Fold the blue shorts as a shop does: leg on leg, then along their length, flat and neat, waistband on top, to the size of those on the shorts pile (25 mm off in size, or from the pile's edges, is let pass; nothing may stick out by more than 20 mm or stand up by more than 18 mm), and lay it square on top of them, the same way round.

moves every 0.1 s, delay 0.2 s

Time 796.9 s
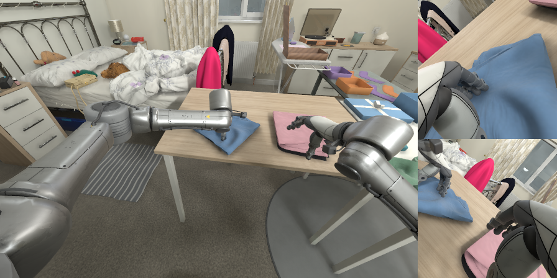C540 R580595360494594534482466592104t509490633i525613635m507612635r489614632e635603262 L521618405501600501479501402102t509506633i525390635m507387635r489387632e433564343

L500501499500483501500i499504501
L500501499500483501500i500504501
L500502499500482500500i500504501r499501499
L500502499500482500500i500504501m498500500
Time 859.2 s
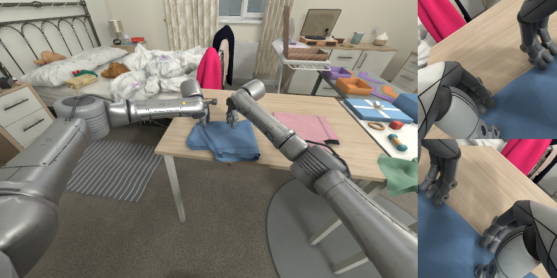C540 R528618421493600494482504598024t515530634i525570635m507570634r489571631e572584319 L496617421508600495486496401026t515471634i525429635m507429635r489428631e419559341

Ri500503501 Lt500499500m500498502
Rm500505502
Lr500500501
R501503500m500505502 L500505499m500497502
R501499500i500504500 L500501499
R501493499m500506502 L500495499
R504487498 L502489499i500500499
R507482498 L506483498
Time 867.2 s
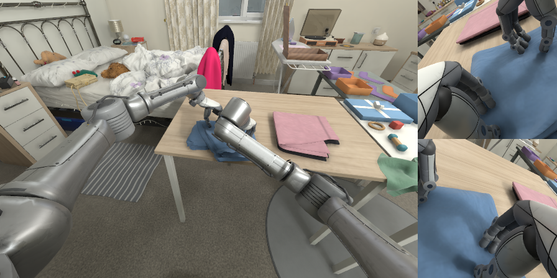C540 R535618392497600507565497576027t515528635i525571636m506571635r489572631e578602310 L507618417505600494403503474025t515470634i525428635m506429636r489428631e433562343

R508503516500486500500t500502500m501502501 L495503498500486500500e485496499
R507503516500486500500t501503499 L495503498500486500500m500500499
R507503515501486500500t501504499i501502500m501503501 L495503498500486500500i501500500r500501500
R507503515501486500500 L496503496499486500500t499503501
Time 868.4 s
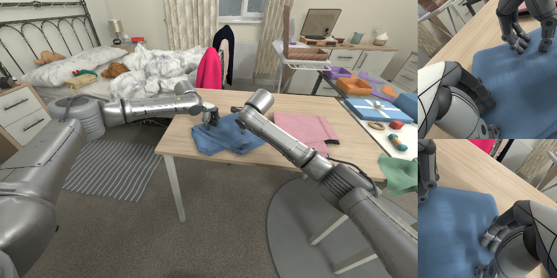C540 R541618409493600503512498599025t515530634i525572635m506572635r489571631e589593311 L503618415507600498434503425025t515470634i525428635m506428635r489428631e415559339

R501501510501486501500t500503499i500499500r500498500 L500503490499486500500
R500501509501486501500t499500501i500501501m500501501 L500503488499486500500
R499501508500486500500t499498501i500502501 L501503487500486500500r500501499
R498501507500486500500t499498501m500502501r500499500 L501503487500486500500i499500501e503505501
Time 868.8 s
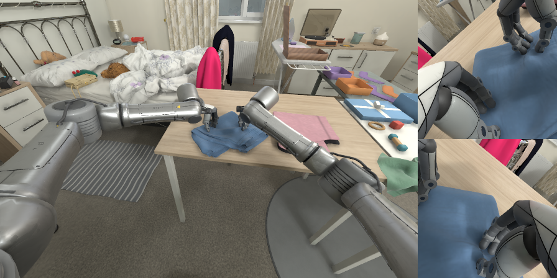C540 R541618414493600502493498600014t517537632i524567634m506568634r489567631e590589313 L503618412508600499450503413027t515471634i525428635m506428636r489428631e413561338

R498502507500486500500m500501501r500498500 L502503487499486500500
R498501506501486501500t499498501 L502503486499486500500
R497501506501486501500m500502501 L503503486499486500500
R496502504500486500500 L503503486500486501500i500500499
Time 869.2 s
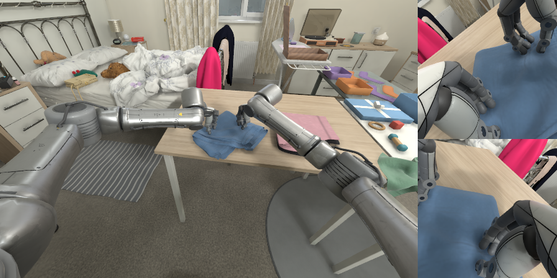C540 R540618417493600500473498596015t516536633i524567635m506567634r489565631e589585315 L503618407508600501468503405027t515471634i524428636m506428636r489428631e413562338

R495502503500486500500 L503504485500486501500t500502501m501501499
R495502503500487500500m500501501 L503503485499486500500i501500499r500500501
R494502503500487500500 L504503485499486500500
R493502502501486500500 L505503485499486500500
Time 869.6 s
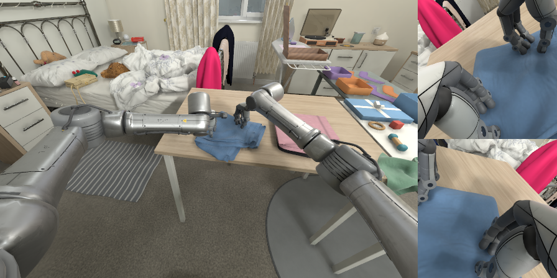C540 R539618419493600499454498589017t516534634i524568635m506567634r489564631e587581317 L504618402508600503488504401026t515471634i524428635m507428635r489428631e415565338

R493502501501486501500 L505503485499486501500m499500500r499500500e513503503
R495502501500489501500 L504503487500489501500i500501500
R496502500500492500500 L503503491500492501500t499504501
R496502499500495500500 L502503494r500501500
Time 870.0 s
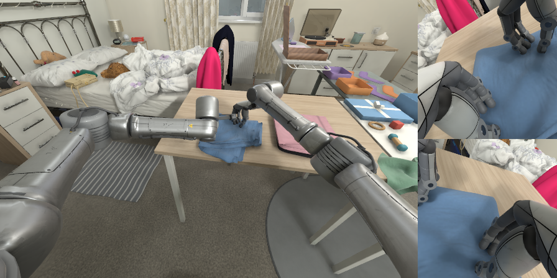C540 R536618420493600498438497578017t516534634i524568635m506567634r489564631e582577320 L506618397507600503508503400025t515470634i525428635m507428635r489427632e419566339

L501503496499498500500m500501501
hold
Lr500501499
hold
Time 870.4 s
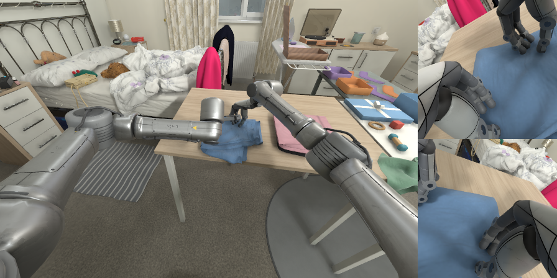C540 R535618421493600497432498573017t516534634i524568635m506567634r489564631e579575321 L506618395506600504515503401025t515470634i525429635m506428635r488427632e421567340

Li499500501
R500501498 L500502498r501501500
R500496499 L500497498t499505500
R501490498 L499491499500501500500
R502482497500502500500r500499500 L498485500500505500500m500500499
R505477496500504500500 L497481501500509500500t500501500i501500499r500499500
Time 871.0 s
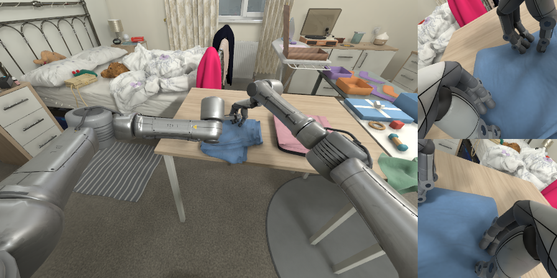C540 R535617420493600497432498573018t516533634i524568635m506567635r489564631e579574320 L506617394506600504515503401027t515472635i524429636m506429636r489428631e421566340

R507478494500505500500t500498500i500501500m500502500r500507500 L497484504500513500500t501497500m500499500
R511483493500506500500t499496500i500503500m500504500r500509500 L497489508500516500500t501496500
R514487492500508500500 L497494511500518500500e488493497
R516489490500508500500e520501493 L497495514500518499500e488492498
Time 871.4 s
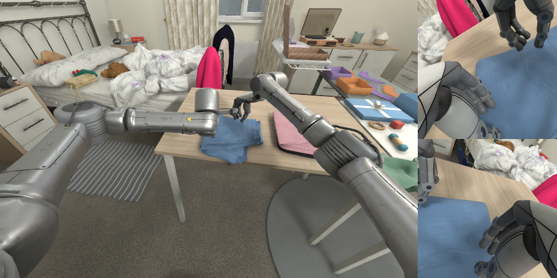C540 R538609419493600497436498577020t516533634i524569635m506569635r489567631e584573320 L505611396507600502500502400028t515473635i525429635m506428635r489428631e417563339

R516490488500508500500 L497496516500518499500
R516491489500508500500 L498496517500518500500
R514494489499507500500 L500497517500518500500
R511495490499508500500 L502498517500518500500
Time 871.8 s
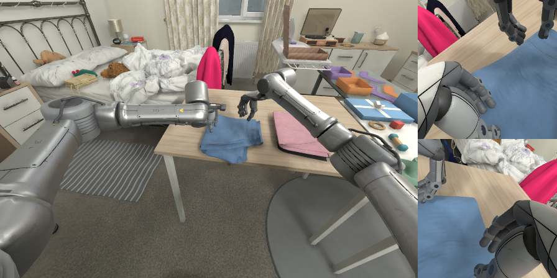C540 R543605416493600498445498583026t515530634i524572635m506572635r489572631e593574317 L504609401507600500477502403026t515471634i525429635m507428635r489428631e413559338

R506497491500510500500 L503498517500518499500
R503498490500513500500 L505498517500518499500
R499499487500515500500 L507499519500518500500
R497500484500517500500 L509499521501518500500
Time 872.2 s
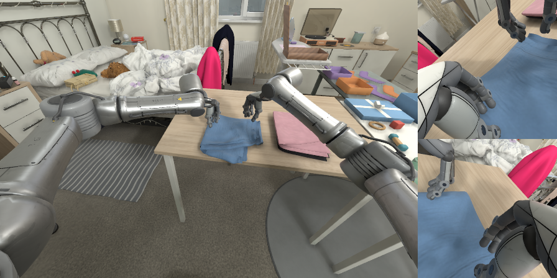C540 R548603412493600499458498591026t515530634i524572635m506572635r489573631e599576313 L505608410507600497449501414026t515471634i525429635m506428635r489428631e413557338

R496502482500518500500 L509498522501518499500
R495502481500518500500 L508499521501518499500
R494501481500518500500 L507499518501518500500
R493502482500518500500 L506498514501517500500
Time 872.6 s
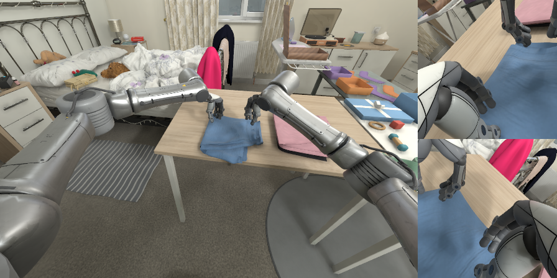C540 R547603405493600501482497598026t515530634i524572635m506572635r489573631e602581310 L508608419507600495429502430026t515471634i525429635m506428635r489428631e422555341

R489503486500518500500 L505499508501512500500
R485506489499517500500 L505500504501507500500
R478508493499517499500e476505509 L506500502501505500500
R474509496500517499500e472503511 L507500500501504500500
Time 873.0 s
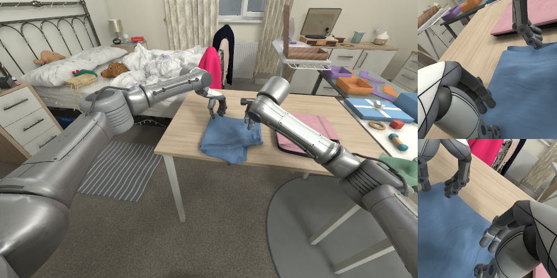C540 R543605399492600504509497600026t515530634i524572635m506572635r489573631e600587309 L511609424506600495416502446026t515471634i525429635m506428635r489428631e434556343

R477508499500514499500e473502510 L506500499501503500500
R483506499500509500500e478503507 L503500498500502500500
R491502499500504500500
L501499498
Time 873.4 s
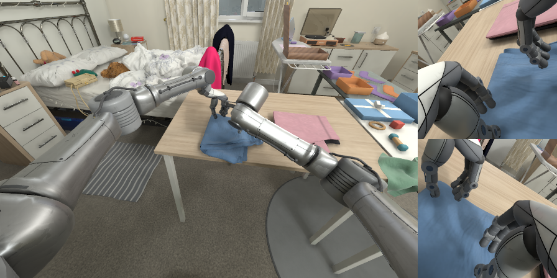C540 R534608398494600505530497595026t515530634i524572635m506572635r489573631e591589312 L513609425506600495413503451026t515471634i525429635m506428635r489428631e439557343

R500499499
R500500499500500500500
L500499498
R501503498 L502503498
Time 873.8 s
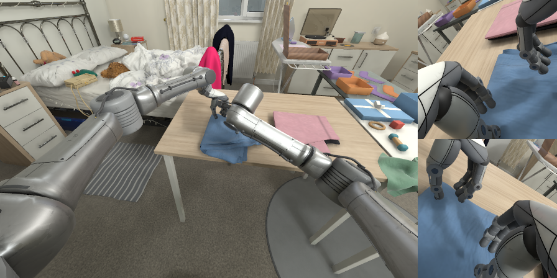C540 R533609398494600505532497595026t515530634i524572635m506572635r489573631e588590313 L514609425506600495412503452026t515471634i525429635m506428635r489428631e440557344

R503507496 L503508497
R504511496 L505511497
R504512496 L506511497
R503512496 L504511498
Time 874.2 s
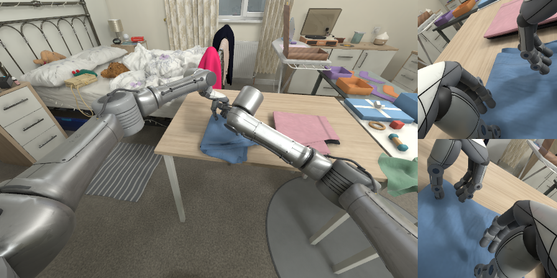C540 R533611398494600505533497594026t515530634i524572635m506572635r489573631e589591312 L515611425506600495413503452026t515471634i525429635m506428635r489428631e441558343

R501511497 L502511498e509504499
R500509499 L500509498
R500507499 L500506498
R500504499 L500505498
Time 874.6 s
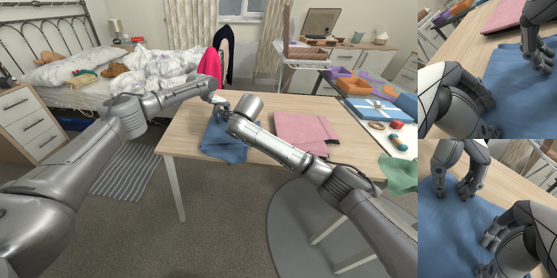C540 R534617396494600505532497595026t515530634i524572635m506572635r489573631e590594310 L516617425506600495413503452026t515471635i525429635m506428635r489428631e443560343

R500503500 L500504498
R501503501500497500500 L498504498500497500500
R502503503500494500500 L495503498500494500500
R503503505500490500500i501500501 L492503498500490500500
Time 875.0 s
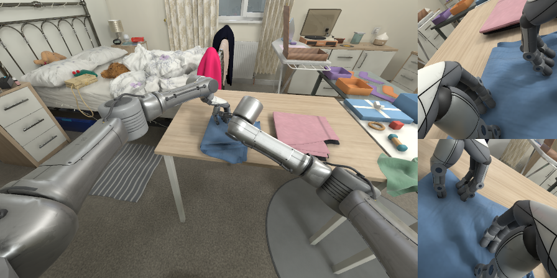C540 R534618397494600505532497595026t515530634i524572635m506572635r489572631e589595310 L516618425506600495413503451026t515470634i525429635m506428635r489428631e443561344

R504502507500487500500m501501501 L491503497500487500500t500502500
R505502508500486500500 L490503496500485500500i499500501m500501500
R505502508500486500500 L490503494500485500500t499504500
R504502508500485500500 L490503493500485500500
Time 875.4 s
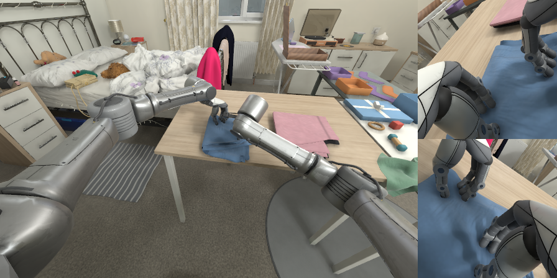C540 R535618399494600504517497598025t515529634i525571636m507571635r489572631e592594310 L514618425506600496421503438023t516468634i525429635m507427636r489427631e436561344

R503503508500485500500m500502501 L490503493500485500500t499505501
R503503508500485500500t500501501 L491503493499485500500m500502499e488500498
R503502508500485500500i500502500 L492503492499485500500t499505501i500499499e488499497
R503502508501484501500m500503502 L492503492500485500500
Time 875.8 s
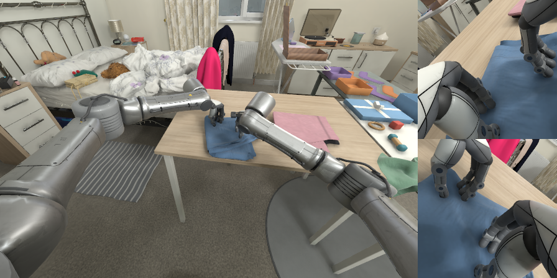C540 R536618403493600502496498600025t515529634i525571636m507570635r489572631e596591310 L510618423507600498436503423025t515469634i524429636m507428636r489427631e428560342

R503503508501484501500e505491502 L492503491500484500500
R503503508500485500500 L493503490499484500500t499505501
R502503508500485500500t500500499m499504501 L494503489499484500500
R501503507500484500500 L494503489500485500500i501500500
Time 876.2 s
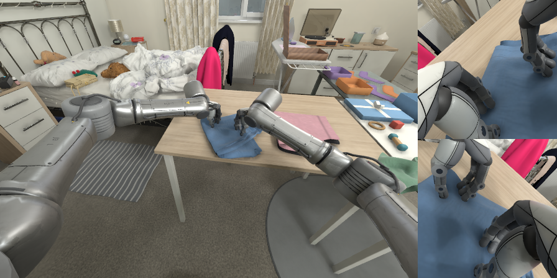C540 R537617406493600501477497597025t515530635i525572636m507571635r489572631e598587311 L507618420508600500452503412025t515469634i524428635m507428635r489427631e422559341

R500503505501484501500 L494503487500484500500m499501500
R499502505501483501500 L495502485500483500500t499505502
R499502505500483500500 L496502484499483500500i500500501
R498503505500483500500m501504501 L496503483499483501500m500501501
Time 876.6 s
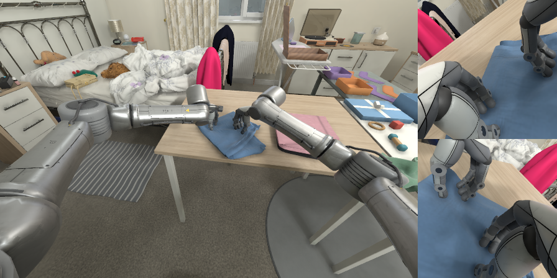C540 R537618409492600499453497588025t515530634i525572636m506571635r489572631e598583312 L504618415508600502476503403025t515469634i525428635m506428635r489427631e419561340

R497502504500482500500i499501500 L496503482499482501500t499506501
R497503503500482500500 L497503481500482500500e505504501
R496503503500482500500 L498503481500482500500
R495502502500482500500 L499503481499482501500
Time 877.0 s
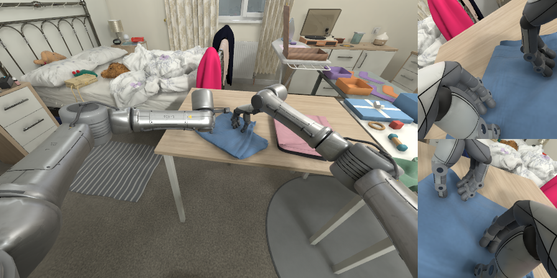C540 R536618411493600497432498574026t515530634i525572635m507572635r489573631e594579315 L503618409508600503501503400025t515469635i525428636m506429636r489427631e419563340

R495502500500483500500t500499501i501500500 L500504481499483501500t499507500m501500499
R494502497500484500500 L500503479499485501500i499500499
R494502494500485500500i501499500m500503502 L500503477499486500500
R493503491500487501500 L500503477499487500500
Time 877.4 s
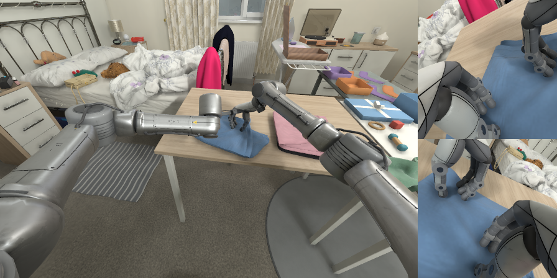C540 R534618412494600496416498555026t515530634i525572635m507572635r489573631e587574319 L503618402507600505526503403025t515470634i525428636m507429635r489427631e422564340

R493502489500488501500 L501503476499488501500m500499500e509505501
R494503487500489500500 L501503476500489501500e509505501
R494503486499490500500 L501502477500490501500e509505501
R494503485499492500500t500498500i499499500 L500502478499493501500m499500501e505505500
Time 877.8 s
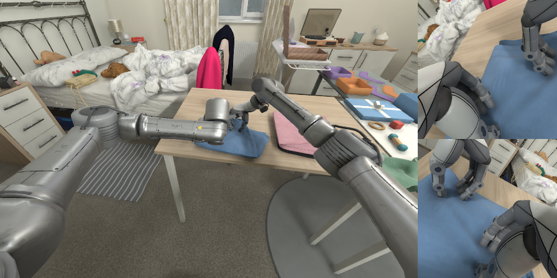C540 R532618409495600495408497539025t515531634i525572635m506572636r489573631e584572320 L503618392506600506543503410026t515470634i524428635m507428635r489427631e424566341

R495503483499495500500 L499503479499495500500e503504500
R496503481t500497500m500502501 L498503480i501500501e498498500
R497503480 L497502480e496489501
R496503479 L497502480t499506502e498483502
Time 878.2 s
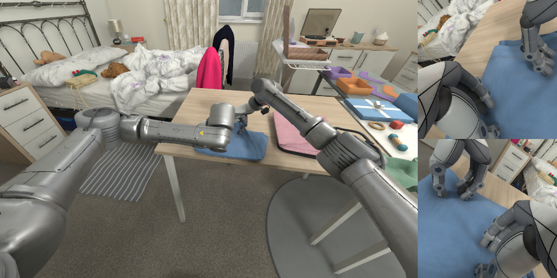C540 R530618403496600495405497530025t515530634i524572636m506572636r489573631e586573319 L502618384506600506551503414026t515470634i524428635m506429635r489427631e426567341

R497503480 L497503480e499483502
R497503483 L497503483m500499501
R498503486m501502500 L497503487
Ri501500500 L498503492
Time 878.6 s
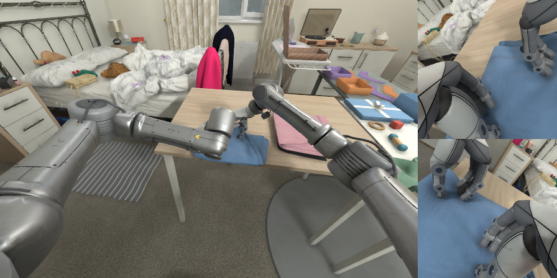C540 R529618396496600495405497530026t515530634i524571636m506572636r489573631e593578316 L501618377505600507552503414025t515470635i525429636m506429635r489427631e424561341

hold
Rt500498501 Lm500499500
Lt499506500
Ri500501499 Li500499499
hold
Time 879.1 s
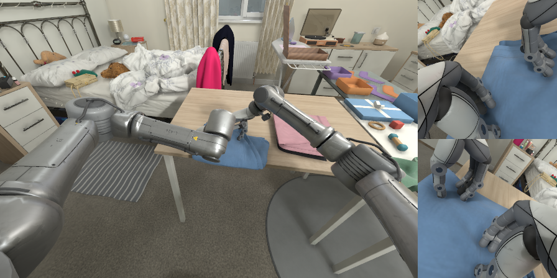C540 R528618393495600494405497530026t515530634i525571635m507572635r489573631e595579315 L501618375505600506552503414026t515470635i525429636m506428635r489427631e423561341

Rm500501501
R500502497 L500502498
R500496498i500500501 L500496498500501501500e500489501
R501490498500502500500 L500489499500502501500e501476502
R502482497501506501500e509493498 L500482499501505501500i500500501e497476501
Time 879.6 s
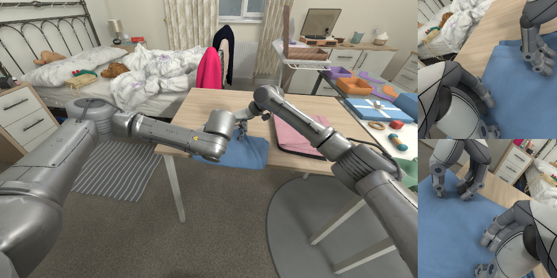C540 R528618393496600494405497530026t515530634i525572635m507572635r489573631e595579315 L501618374505600506551502414027t515471634i525428635m506428635r489427631e423561341

R503478496501508502500 L500479498502508501500t500500501
R502483496501505502500t500501500m500499500 L499484498t501496500
R500494498m500499499 L499495498500502500500t501495500i500501500
Lt501496499
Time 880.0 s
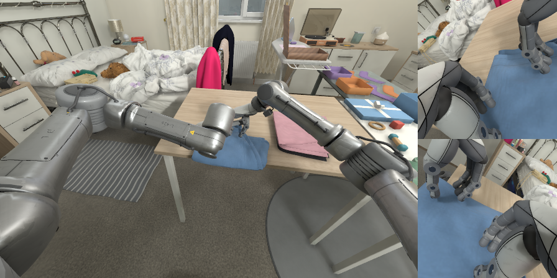C540 R529612392494600495407496536028t515528635i525572635m507573636r489573631e599577313 L501612374504600507545504411032t514476635i525428636m506428636r489427631e422552341

Lm500501500
L500499499
hold
R503496496501504500500t500498499i500503500m500503500r500503500 L499496498501503501500t499503500i500497500m500497500r499497500
R508490491503510502500t499494499i500506500m500506500r500506500 L498491496503509502500t499507500i500493500m500493500r499494500
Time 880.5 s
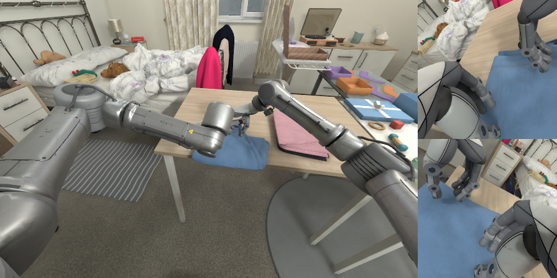C540 R529610392493600496407495538027t515529635i525572635m507572635r489573631e600577313 L501611374504600507544504410026t515470634i525428636m506428636r489427631e421551341

R513485485504514503500t499491499i500509500m500509500r500509500 L497487494505513502500t499509500i500490500m500490500r500491500
R516485480504516504500t498490500i500510500m500510500r500510500 L496487492505514502500t498510500i500489500m500489500r500490500
R516489478504516504500t498489500i500511500m500511500r500511500 L494489492505514503500t498511500i500489500m500489500r500489500
R515492477504516504500t498489500i500511500m500511500r500511500 L494493491505515503500t498511500i500490500m500489500r500489500e485492494
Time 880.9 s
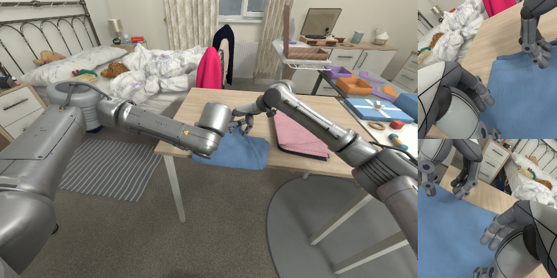C540 R532607389491600500413492548038t514524634i525578635m507578635r489579631e607579308 L500608373503599510534509406039t514477634i525422636m506422636r488421631e418549340

R514495476504515504500t498489500i500511500m500511500r500511500 L494496491506514502500t498511500i500490500m500489500r500489500
R512498474505514505500t499492500i500508500m500508500r500508500 L495498490507513502500i500492500r500492500
R509500472507513505500 L495499489508511501500
R507501469508512505500 L494501487508510500500
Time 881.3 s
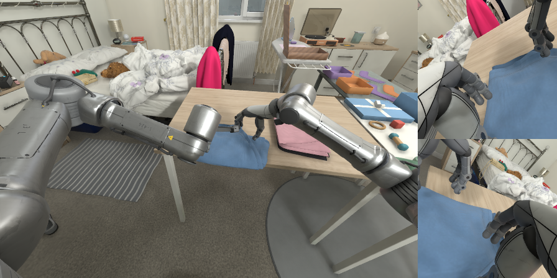C540 R538602381486599509427483567066t512510634i525592636m507592635r489593631e620584298 L497603370502598518513517402066t512490634i525408636m506407636r489407631e411545338

R505502467507511504500t500499500 L494501486508510500500
R504503467507511504500 L494501486509510500500
R503504468507511503500 L494502487509510500500t500501500
R502504467508511504500 L494502487509510500500
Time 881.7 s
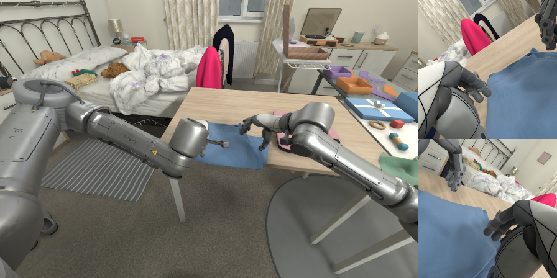C540 R542602369482596523442471576074t511506634i525596636m507596635r488597631e627595284 L495603366504596529497529404074t511494634i525403636m506404636r488403631e405547336

R501504470508511504500 L494503487509510500500e485508493
R500505474509512504500 L494503487510510500500e486508492
R499508479510510505500 L495505488511508499500
R499511482513507505500 L495509489513505497500
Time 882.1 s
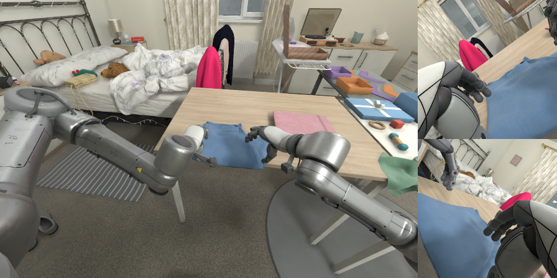C540 R543603356481591537458458580075t511505634i525596636m507596635r488597631e627609271 L493604361509591541483542411075t511495634i525403636m506404636r488403631e399551333

R499516486514505505500 L496514490515502495500
R499520489515504505500 L497518491516501495500e501534497
R499521492514503504500 L498519492514502496500
R500519494511502503500 L498516494511501497500
